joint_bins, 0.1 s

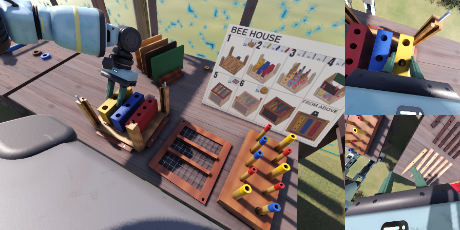R joints 152 65 -97 105 -70 108 -2, 440 -368 302, 0 0 -100, 70 -72 0, 48. L joints 139 54 -130 91 117 -99 30, 420 399 89, -57 6 -82, 0 100 7, 36. Torso joints 384. Base. Head 29 51. Camera 189 36 480, 55 30 -78, 48 -88 0

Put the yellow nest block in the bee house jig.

127 128 127 128 128 127 128 112 124 128 131 127 128 128 127 60 129 128 128 128 128 128
